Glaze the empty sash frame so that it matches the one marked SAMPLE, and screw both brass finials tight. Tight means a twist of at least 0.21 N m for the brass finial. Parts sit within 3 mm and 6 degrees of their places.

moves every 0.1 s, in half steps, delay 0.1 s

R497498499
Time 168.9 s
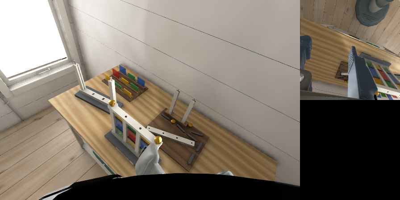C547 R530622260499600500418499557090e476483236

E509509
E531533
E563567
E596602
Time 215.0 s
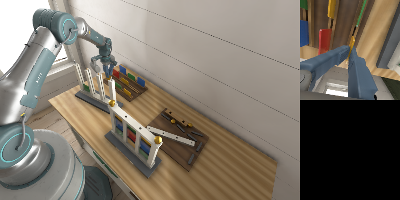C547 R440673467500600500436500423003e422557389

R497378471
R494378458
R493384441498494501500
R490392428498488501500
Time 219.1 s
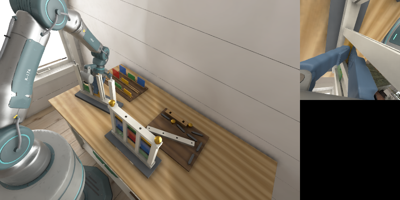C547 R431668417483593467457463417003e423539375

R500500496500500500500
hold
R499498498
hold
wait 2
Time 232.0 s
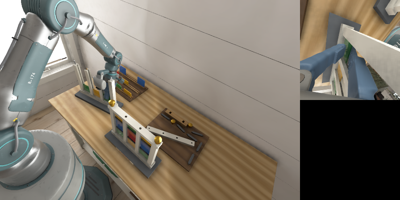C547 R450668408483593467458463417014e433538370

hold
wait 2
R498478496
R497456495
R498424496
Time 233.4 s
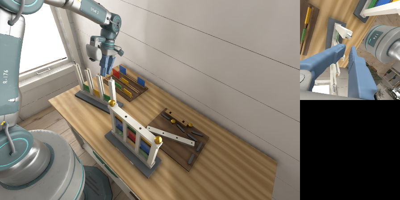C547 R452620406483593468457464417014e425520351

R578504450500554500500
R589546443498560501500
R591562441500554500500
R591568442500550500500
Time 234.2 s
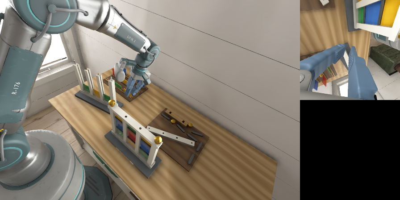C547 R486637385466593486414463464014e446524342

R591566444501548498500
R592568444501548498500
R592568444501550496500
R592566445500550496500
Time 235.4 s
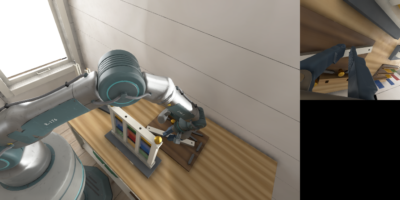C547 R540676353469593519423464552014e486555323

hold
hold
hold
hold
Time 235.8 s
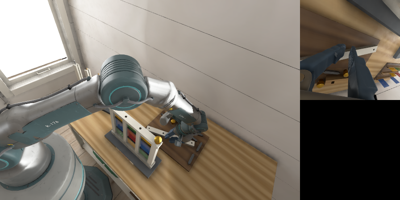C547 R542678352471593521424465555014e488557322

hold
R496496501
hold
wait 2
B500499500
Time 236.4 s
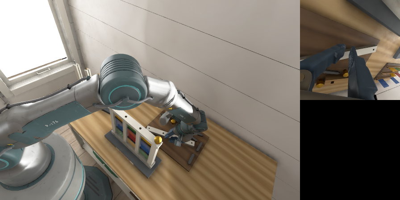C547 R542678352471594520424465555014e488557322

B499492500
B498478500
B496462500
B495449500
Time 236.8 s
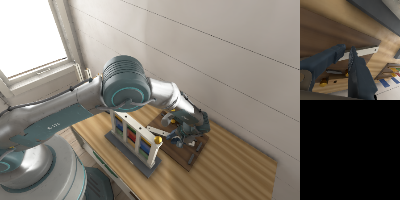C547 R546677349472594520424465555014e491557320

B494442500
B494442500
B494447500
B496457500
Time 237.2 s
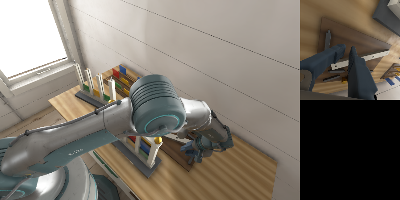C547 R564678333471593521424465555014e507557305

B497471500
R495496504499500498500
hold
hold
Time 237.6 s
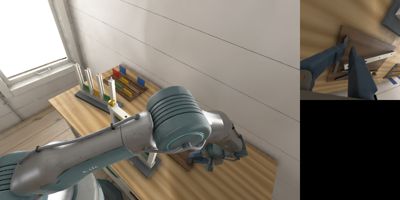C547 R571678327471594520424465555014e517557297

hold
hold
hold
hold
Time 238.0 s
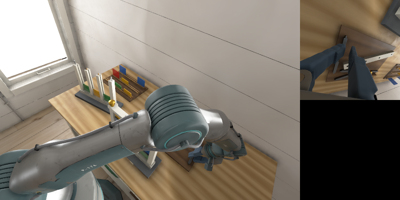C547 R571678327472594520424465555014e517557297

R502512499
R506526501
R504538499
R502536499
R499528498
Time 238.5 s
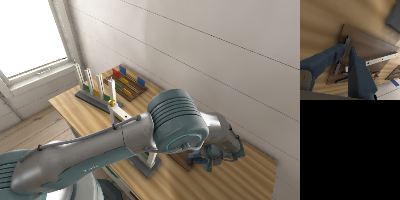C547 R572683327471594520424465555014e519561298

R497518500
hold
R497502500
R497502500500502500503
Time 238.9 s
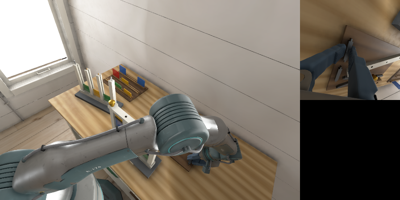C547 R572687327472594520424465555014e520563298

R497502500500502500503
R497502500500500500503
hold
hold
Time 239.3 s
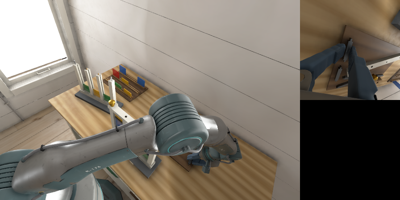C547 R572687327472594520424465555015e520563298

R497502500
hold
hold
R497502500500500500493
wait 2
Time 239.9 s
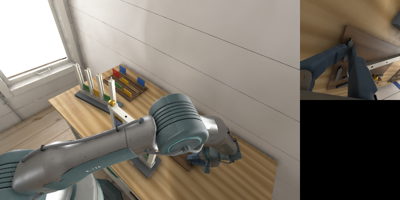C547 R572687327472594520424465555011e520564298

hold
hold
R497500500502500499497
R497500500502500499497
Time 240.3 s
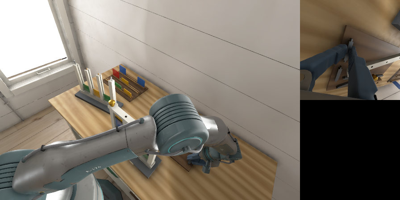C547 R572687327471594520424465555010e520564298

hold
hold
R497480500500498500500
R496454501500496500500
R487416507500488500500
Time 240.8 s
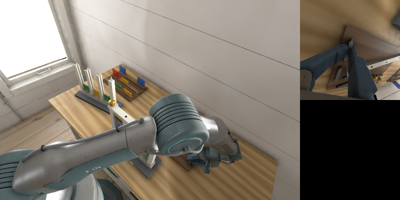C547 R572686327471594520424465555010e520563298

R472392512500480500500
R451392528500472500500
R429406541500468500500
R411428553498466501500
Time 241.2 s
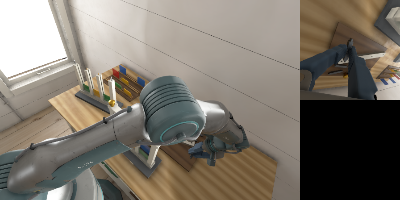C547 R567668330469594517418465545010e512550299

R400440560499464503500
R394450564501466502500
R395454564501468502500
R395454563501472502500
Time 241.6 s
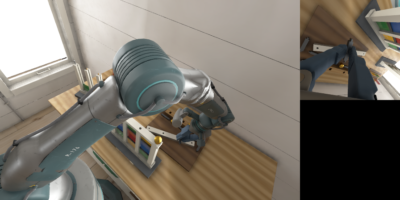C547 R549655342466594509409465524010e499538306

R395454565500472502500
R395454565500472502500
R394454564500470502500
R395454564500472504500
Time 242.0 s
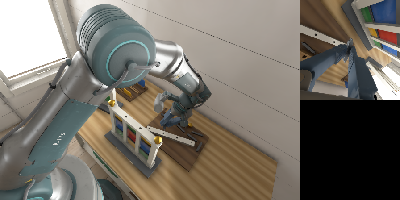C547 R528647355465594502406465505010e486529313

R396452564500472504500
R395454565500472502500
R393454564500472502500
R395454565502472502500
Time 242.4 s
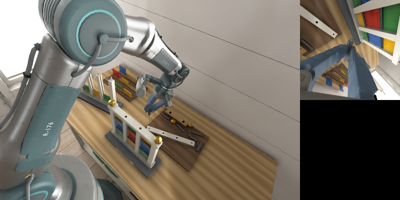C547 R507638368465593494408464486010e473523317

R397454565502472502500
R397454565501472502500
R395454564499472502500
R396454564499470502500
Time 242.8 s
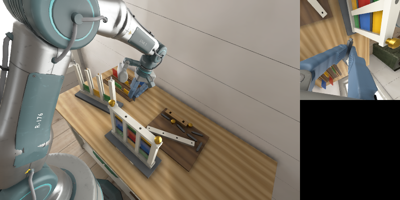C547 R487629381466593487412464468009e461520322

R397454565501470503500
R398454564501472503500
R399456563501472503500
R397458563501468503500
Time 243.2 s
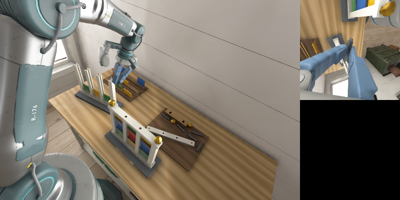C547 R466620394469593480421463451009e451520327

R398460563501466503500
R395470562499464502500
R396482562499464501500
R395498564500470503500
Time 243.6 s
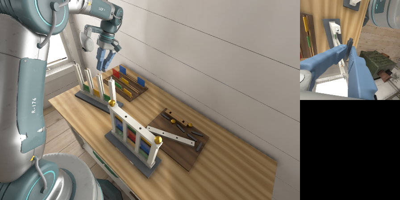C547 R445612407474593473435463434009e442524336

R396510566500476503500
R398524561501478502500
R407532556501478502500
R429532541501482502500
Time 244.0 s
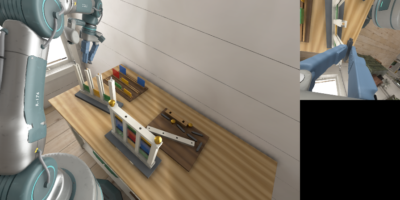C547 R424614421480592467449462423009e433534349

R454524528501488502500
R479512512
R494502501
hold
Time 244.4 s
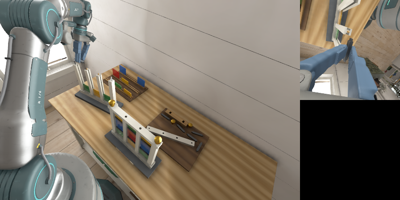C547 R413620428483592465457461418009e427542356

R501496497501500502500
hold
R501498497
R502506495
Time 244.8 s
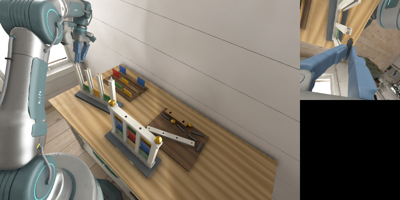C547 R413620428482592466457461418009e427542356

R503518492
R504530491
R504532491
R503528494
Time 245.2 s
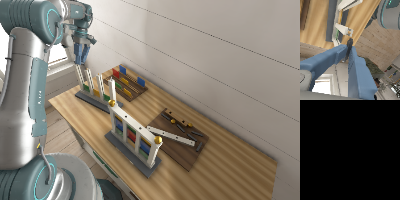C547 R413624427482592466457461418009e427542356

R502520495
R501514497
hold
hold
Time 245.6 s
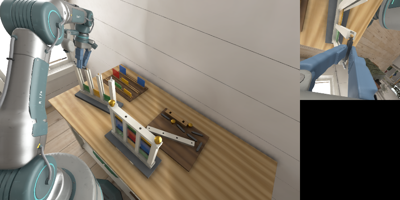C547 R414629427482592466457461418009e428542357

hold
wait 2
R502498495
R503498494
R503496494
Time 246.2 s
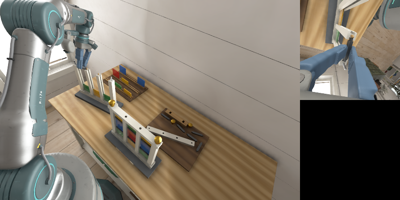C547 R414629426482592466457461418009e428542357

hold
hold
hold
R501514497
R501532497
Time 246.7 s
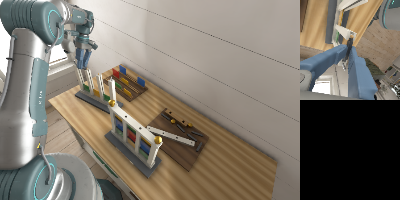C547 R414629426482592466457462418009e428542357

R501558497
R501584497
R500610496498498501500
R498594496
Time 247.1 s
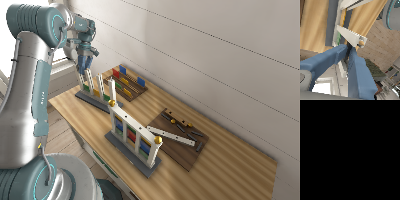C547 R414642426482592465457461418009e428546359

R500584496
R500580496
R500564496500500500500
R500544496
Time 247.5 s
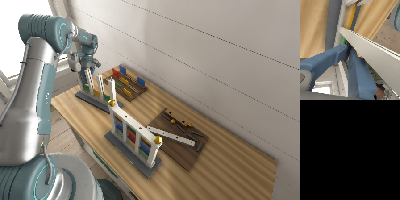C547 R414659426482592466458461418009e428553364

R500522496
hold
hold
R501496497
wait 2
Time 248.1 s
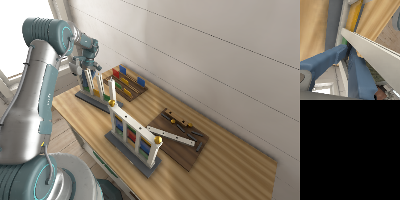C547 R414664426482592465458461418009e428556366

hold
R501498497500500500507
hold
hold
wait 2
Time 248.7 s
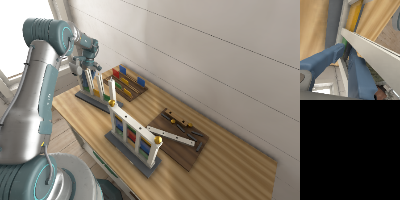C547 R414664426482592465458461418017e428556366

hold
R500476496
R500450496
R500414496
R500392496
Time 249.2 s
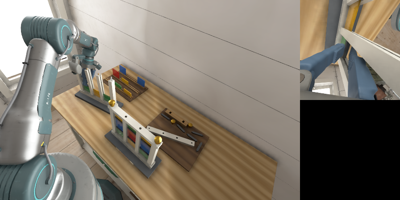C547 R414660426482592465458461418017e428554365

R501376497
R503372494
R519376485
R535382473
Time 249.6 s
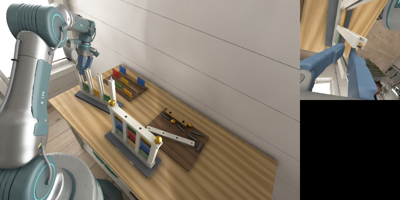C547 R414637426482592466458461418016e428544358

R554392461
R567402452
R581416447
R590432444500502500500
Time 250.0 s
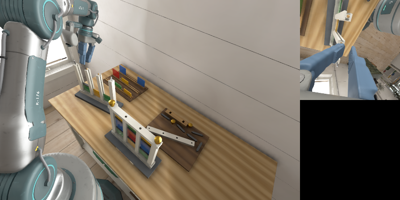C547 R424615419482592466458461418017e432533348

R600462441499514498500
R606490440499526498500
R608520444499534498500
R605538449500536500500
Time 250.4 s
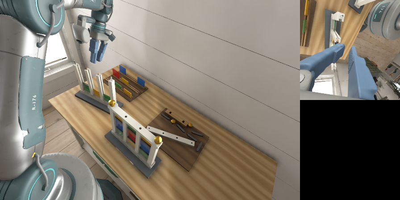C547 R443606408479592468450461422016e441525338

R603548452500536500500
R604550452500536497500
R604550450500536497500
R604550452500534497500
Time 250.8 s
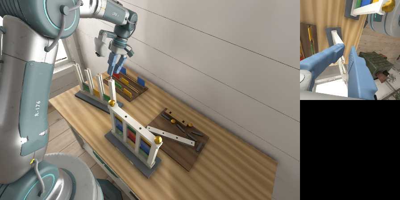C547 R465615399471592474432461437017e451523332

R606550452501534498500
R602550453501534498500
R603550451499534497500
R604550451499534497500
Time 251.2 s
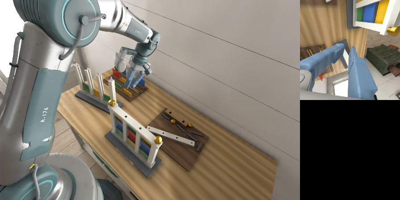C547 R486626389466592483419461456017e462524328

R603550453500534496500
R604550453501534496500
R603550453501534498500
R605550454500534498500
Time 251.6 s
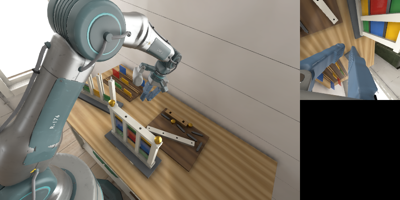C547 R507637380463593491410462477016e475528325

R602550454500534498500
R603550453501534496500
R603550453500534496500
R602550453500534496500
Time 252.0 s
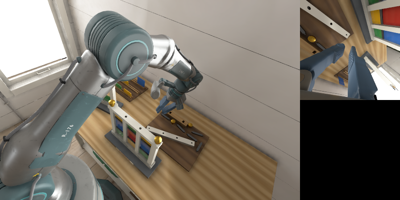C547 R529648370462593500407462499017e489536322

R602550454500534498500
R603550454500534498500
R604550455499534496500
R602550455499534496500
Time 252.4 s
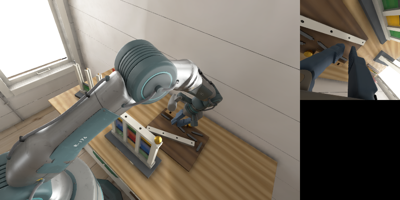C547 R550658361464593509410463522016e502547317

R601548454499534496500
R603550455499536498500
R601548456499534498500
R593546458501532497500
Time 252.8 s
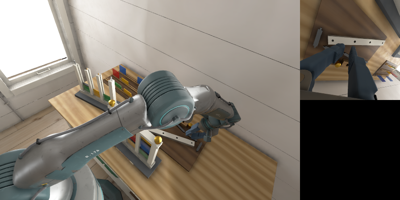C547 R571669352468593516417464543016e515561311

R574534467500524496500
R550522478499518496500
R524508492
hold
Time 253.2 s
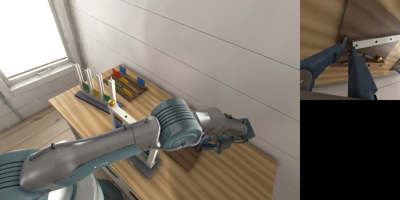C547 R587677344472594521426465558017e523575305

hold
R497496500500500500500
hold
R497498500
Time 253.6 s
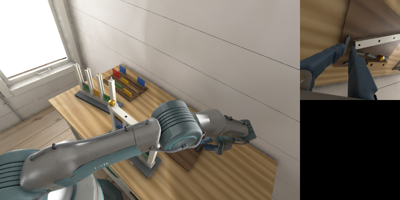C547 R588677344473594522427465558016e523576305

R496506501
R493522503
R491534505
R494538502
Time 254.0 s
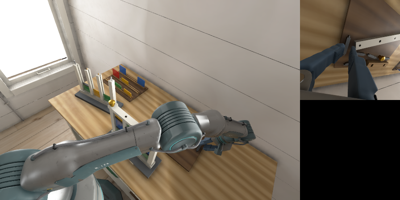C547 R588679344473594522427465559017e523578305

R497530500
R499522498
R497512500
R497506500
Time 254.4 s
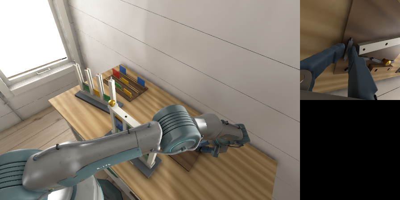C547 R588686345472594522427465559017e524582306

hold
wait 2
R496502501500500500493
hold
hold
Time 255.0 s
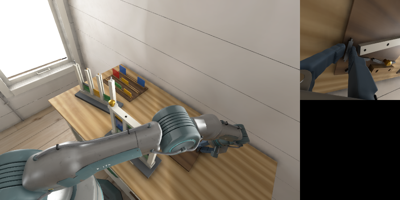C547 R588687345473594521427465559012e524582306

R496500501502500499497
hold
R496500501500500500497
hold
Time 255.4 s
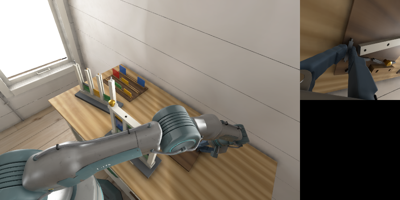C547 R588687345473594522427465559010e524582306

hold
R496478501
R488454504
R461432516502490499500
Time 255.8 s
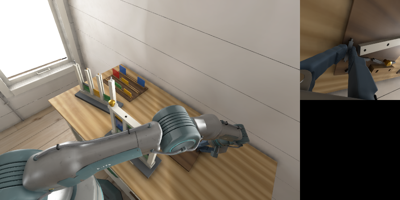C547 R588686345472594521427465559010e524581306

R429426526500478500500
R404430539500470500500
R393434543501466502500
R387438546501464502500
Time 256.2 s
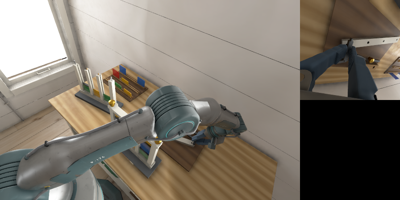C547 R576673350471594518420465549010e517564309

R388438545499464503500
R387438545499464503500
R387438546499464503500
R387438546501466502500
